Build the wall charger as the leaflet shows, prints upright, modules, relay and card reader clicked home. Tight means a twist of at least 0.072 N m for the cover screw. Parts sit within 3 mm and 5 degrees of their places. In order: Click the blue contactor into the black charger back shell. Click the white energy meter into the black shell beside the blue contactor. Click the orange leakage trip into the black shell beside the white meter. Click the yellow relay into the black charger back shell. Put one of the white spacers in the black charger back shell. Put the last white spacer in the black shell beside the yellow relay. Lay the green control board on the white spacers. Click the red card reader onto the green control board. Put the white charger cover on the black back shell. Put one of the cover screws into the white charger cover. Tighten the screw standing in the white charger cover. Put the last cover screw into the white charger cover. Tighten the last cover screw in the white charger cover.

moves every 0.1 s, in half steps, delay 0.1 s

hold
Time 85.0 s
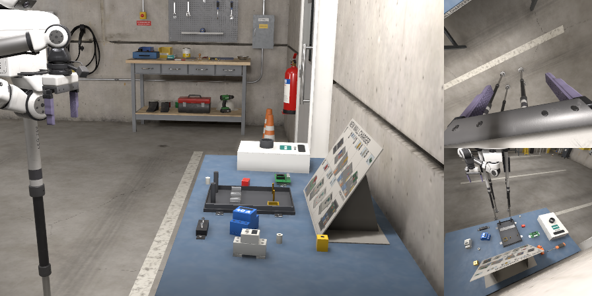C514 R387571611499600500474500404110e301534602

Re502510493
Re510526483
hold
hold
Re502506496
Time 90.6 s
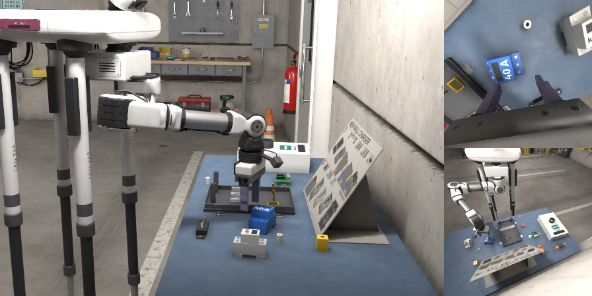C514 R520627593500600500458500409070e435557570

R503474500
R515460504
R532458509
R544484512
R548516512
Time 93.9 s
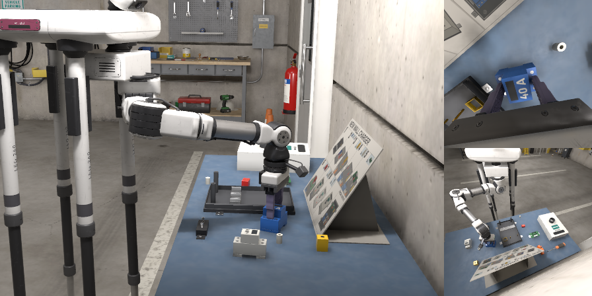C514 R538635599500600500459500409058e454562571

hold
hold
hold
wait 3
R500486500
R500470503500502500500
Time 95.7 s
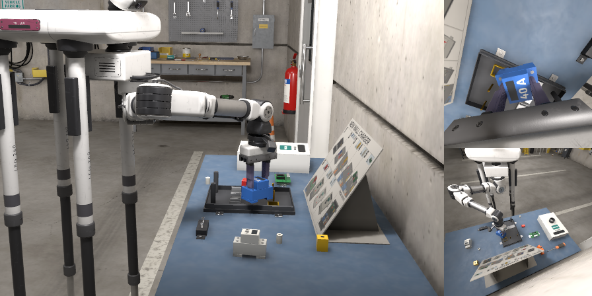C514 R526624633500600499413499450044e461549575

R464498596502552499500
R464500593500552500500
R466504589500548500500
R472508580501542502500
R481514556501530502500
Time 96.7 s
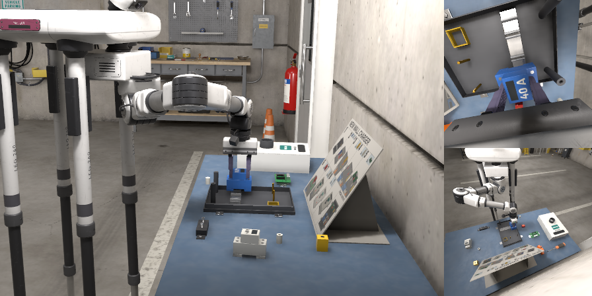C514 R515628663499600499400499504044e480546584

R495506494
R490514490500502500500
R487520489497502500500
R486530488
R486540488
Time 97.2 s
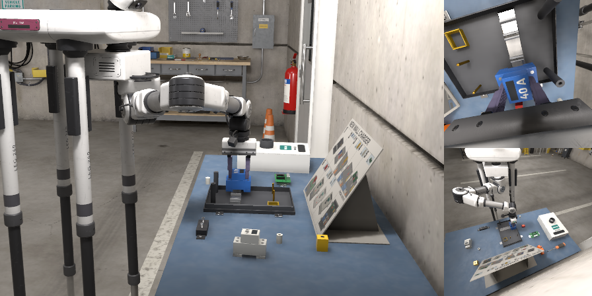C514 R515628662501600501400501506044e477547583

R486548488
R487550489
R503502500500500500500
hold
hold
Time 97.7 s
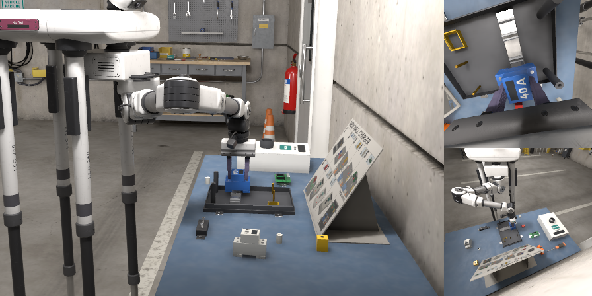C514 R515628662501600505400501507044e475548581

hold
hold
R496498498497500502500
R492492496495500504500
R489488495492498503500
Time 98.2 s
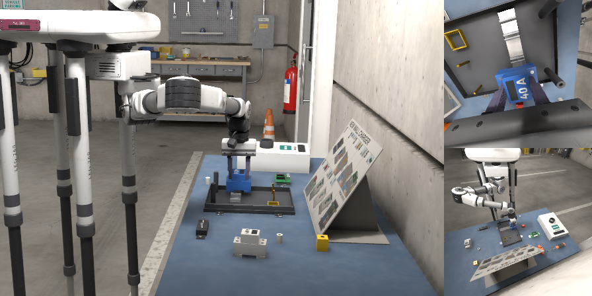C514 R515628662501600502400501506044e476546582

R491486494492498503500
R495490496
hold
hold
hold
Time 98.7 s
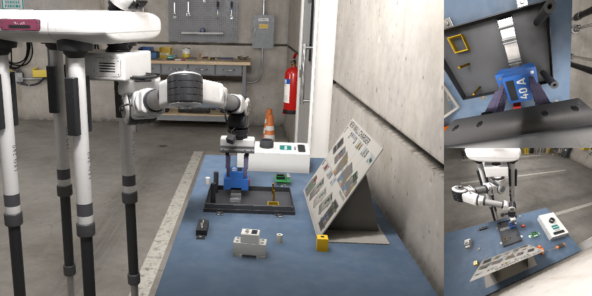C514 R513626661499600498400499505044e477544583

R500510500499500498500
R500522500497500500500
R498528501
R500528500
R500528500
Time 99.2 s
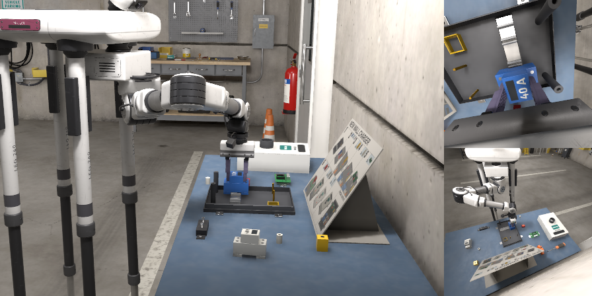C514 R513630661499600497400499505044e479545584

R500526500
R500524500
hold
hold
R500532500
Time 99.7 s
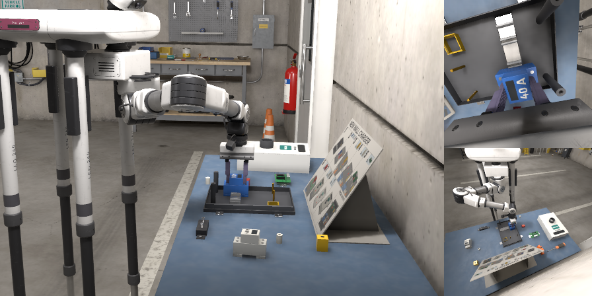C514 R513632661500600496400500505044e479546584

R500538500
hold
R500534500
R498518501
R498500501
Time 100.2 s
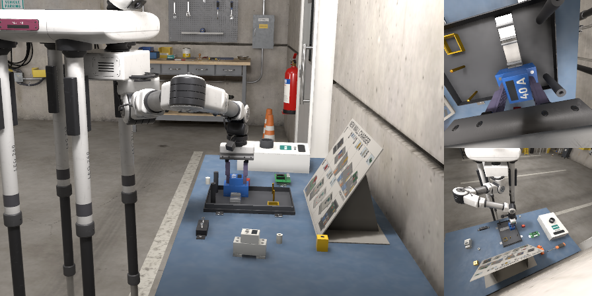C514 R513632660500600497400500505044e479547584

R498496501
hold
hold
R500498503498500501512
hold
hold
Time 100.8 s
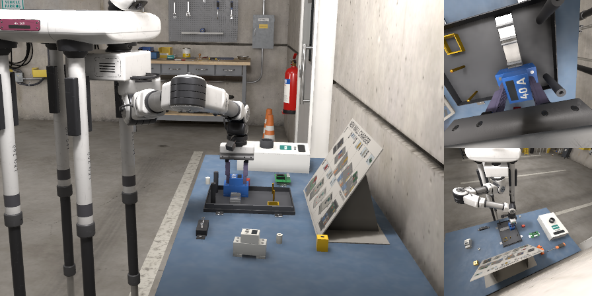C514 R513632660500600497400500505044e479546584

hold
hold
hold
hold
hold
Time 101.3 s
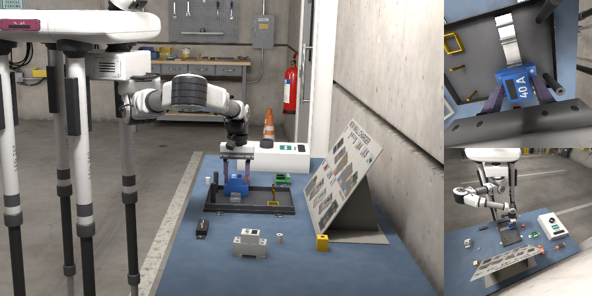C514 R513631661499600496400499505056e479546584

R500484500
R500464497
R500438493
R500424483
R505432452502502499500
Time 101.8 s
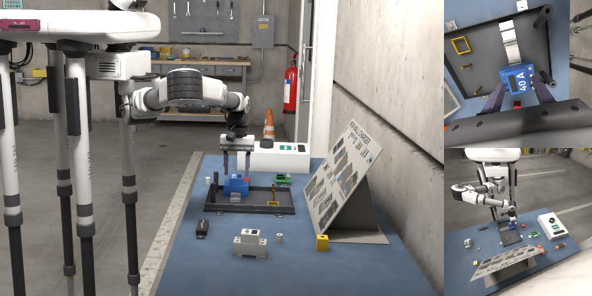C514 R513622660499600496400500505056e477542584

R508456420503502500503
R507480398501502502500
R508494392500502500504
R508500390500504500500
R508500390500504500500
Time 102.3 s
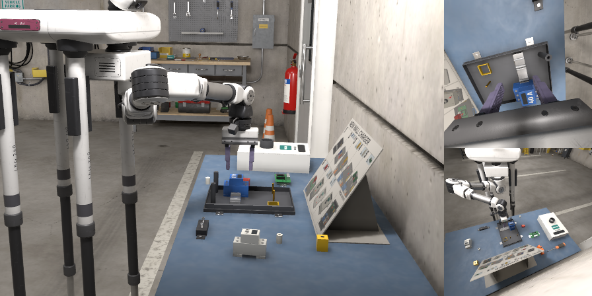C514 R515614635499600498400499507060e451542575

R508500390
R508502390500502500500
R508502390500504500500
R507500391500504500504
R507500391
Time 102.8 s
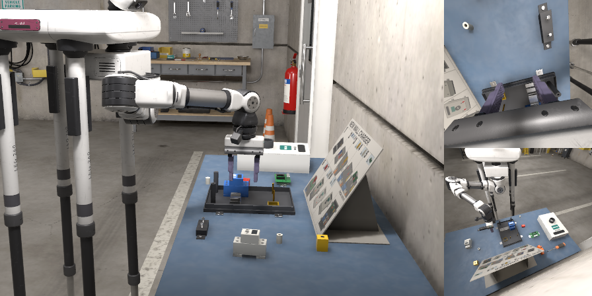C514 R517614606499600499401499510060e435546572

R510500391500502500505
R510500391
R508500390499504498505
R507500391499504498500
R508502392
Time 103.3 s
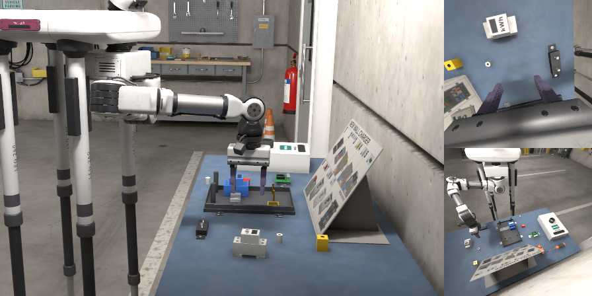C514 R518614581499600499401499512066e430549571

R509506394500502500500
R508512400500502500500
R506530414500502500500
R505546432500502500503
R504550462
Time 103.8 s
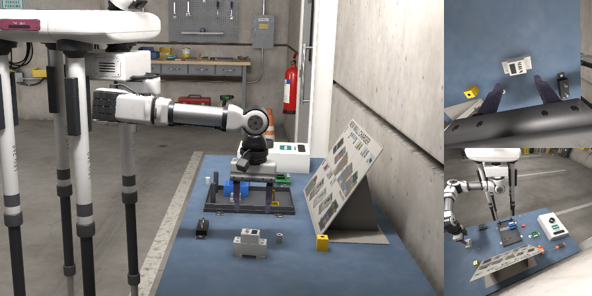C514 R520618556499600501401499514066e432553570

R502540486
R502524499
hold
hold
hold
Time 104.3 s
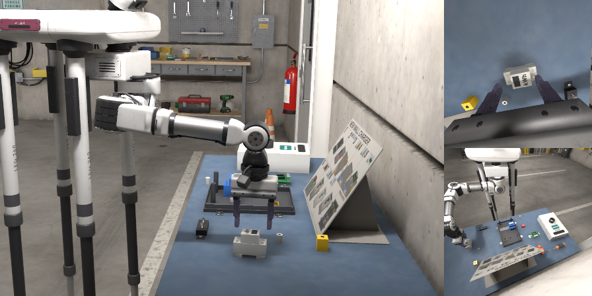C514 R520625553499600500401499514069e433558570

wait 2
R494510502500502500500
R489520505499502498494
R491532504
R495538504500502500489
R498536501
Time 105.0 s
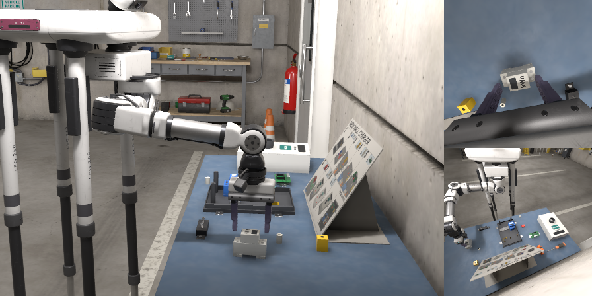C514 R519630553500600500401500515064e431561569

R500526500
hold
R500504500
hold
R500500500500500500474
hold
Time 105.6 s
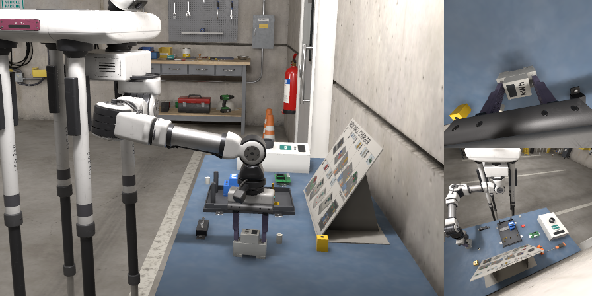C514 R519635553500600500401500516058e432562569

hold
hold
hold
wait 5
R500486500
R500468503
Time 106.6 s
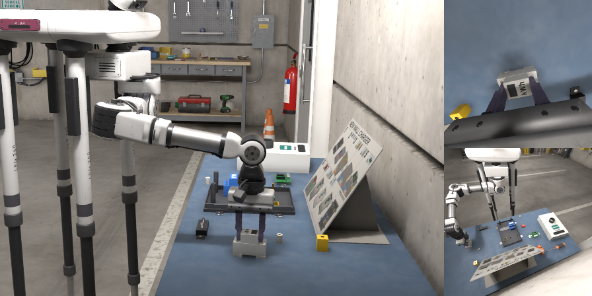C514 R519634553499600500401499516044e432562569

R498444514
R498432531500498500500
R496448562
R493476592502496499500
R491496606
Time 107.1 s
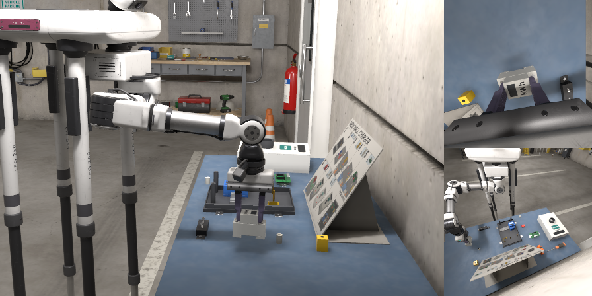C514 R518622560500600500401500515044e430555570

R492500608501496502500
R492500608
R492500608501496502500
R492500608
R492500608502496499500
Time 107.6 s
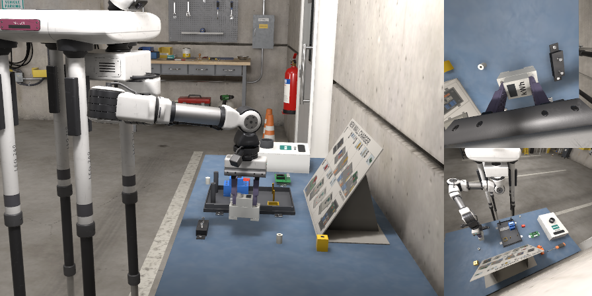C514 R516622590499600500401499512044e430552571

R492498608
R492498608500496500500
R492500608501496502500e550498501
R492500608501496502500
R491500606
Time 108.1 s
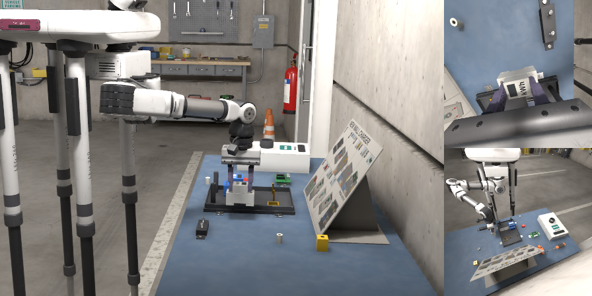C514 R514622618499600500400499509044e441550571

R492500605500496500500
R493504599
R493508589503496500500
R496516562
R498520534
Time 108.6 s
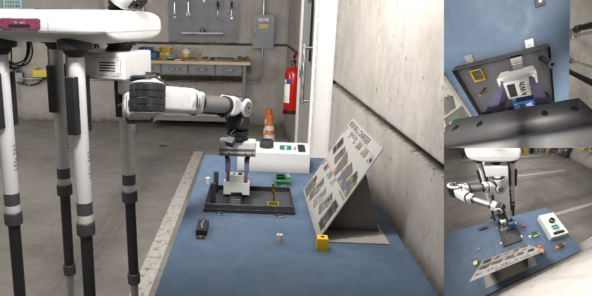C514 R512623643499600500400499506044e458549574

R498514514500500500500
hold
hold
hold
R500510500
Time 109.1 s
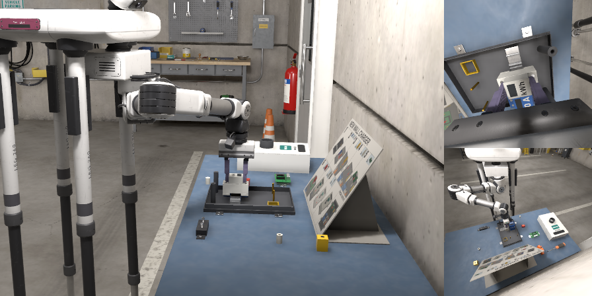C514 R512626646499600500400499506044e460550575

R500522500
R500530500
R500530500
R500528500
R500524500
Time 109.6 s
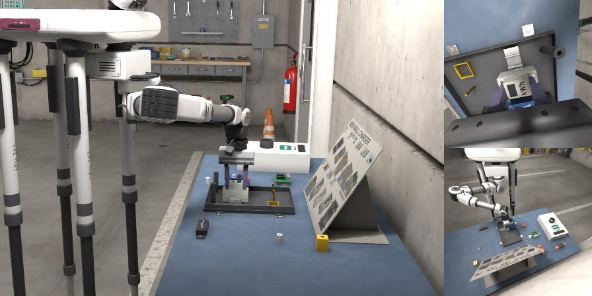C514 R512631646499600500400499506044e462552575

R500526500
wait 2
R500532500
R500538500
hold
R500536500
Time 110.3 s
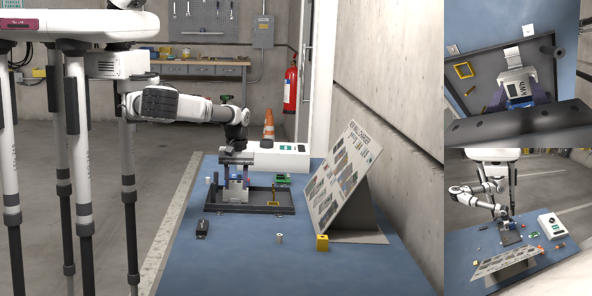C514 R512631646500600500400500506044e462552575

R500520500
R500502500
R500498500
hold
hold
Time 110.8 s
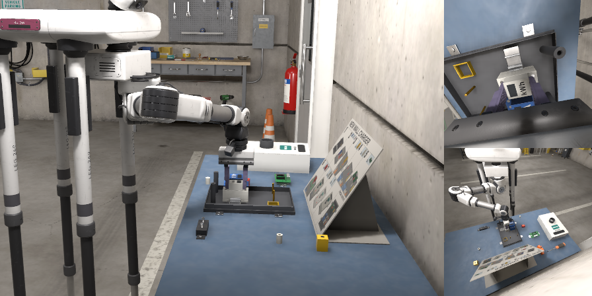C514 R512631646500600500400500506044e462552575

R500498500501500502512
hold
hold
hold
hold
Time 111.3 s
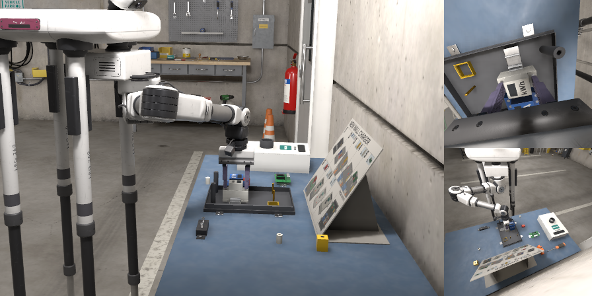C514 R512631646499600500400499506056e462552575

R500502500500500500500
hold
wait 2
R500484500
R500466500
R501440502
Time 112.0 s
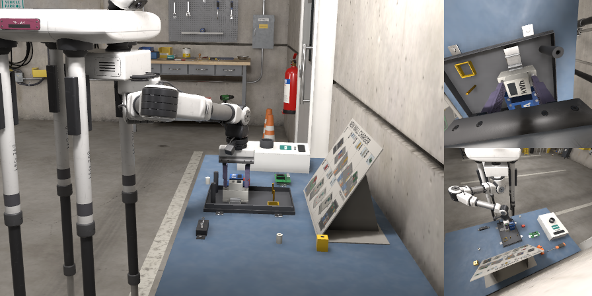C514 R512629646499600500400499506056e461552575

R506422505
R529418519
R552432531500498500503
R574460547
R586484556500498500504
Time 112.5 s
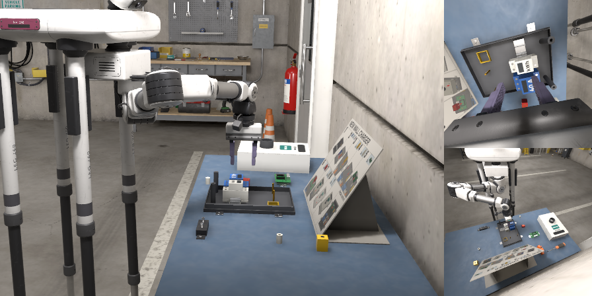C514 R522611652500600500400500505057e469542580

R590498558
R591500557500498500500
R591502557
R591500557500498500503
R591502557
